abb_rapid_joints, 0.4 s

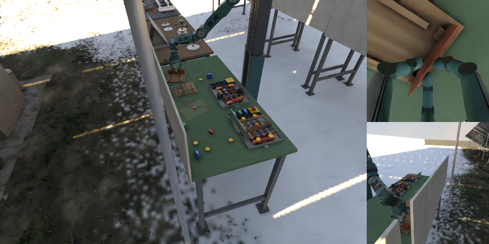R joints 15 36 42 39 -87 75, 550 -56 895, 0 0 -100, -9 -100 0, 21, tips 0 -19 153, 16 9 152, -16 9 152. Torso joints 834. Base. Camera 408 1679 1890, 6 -72 -69, -100 1 -9
MoveAbsJ [15.1,36.4,41.7,39.0,-87.2,74.6], vmax, fine, tool0;
g_MoveTo 21.5;
Set_thumb [0.0,-19.4,152.6];
Set_index [16.3,9.4,151.9];
Set_middle [-16.3,9.4,152.0];
Set_torso [834.4];
Set_base [0.0,0.0,0.0];

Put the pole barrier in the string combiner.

MoveAbsJ [15.1,36.3,42.0,39.0,-87.3,74.6], vmax, fine, tool0;
g_MoveTo 12.7;
Set_thumb [0.0,-14.3,152.6];
Set_index [13.3,7.4,152.9];
Set_middle [-13.3,7.4,153.0];
